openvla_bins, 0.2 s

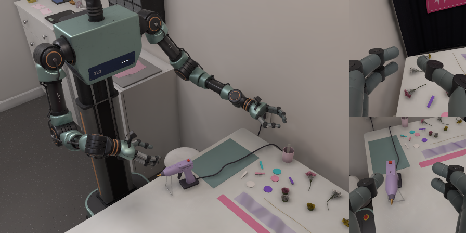R -84 141 1485, 84 18 52, 36 54 -76, 64, tips 0 -41 145, 12 40 146, -12 40 146. L 451 24 1653, 69 46 -55, -69 65 -33, 23, tips 0 21 145, 12 -19 146, -12 -20 147. Camera 2030, -6 -80 -59

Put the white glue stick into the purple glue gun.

128 128 128 128 128 128 129 128 128 128 128 128 128 128 128 128 135 125 131 119 116 123 47 128 128 128 128 128 128 128 128 128
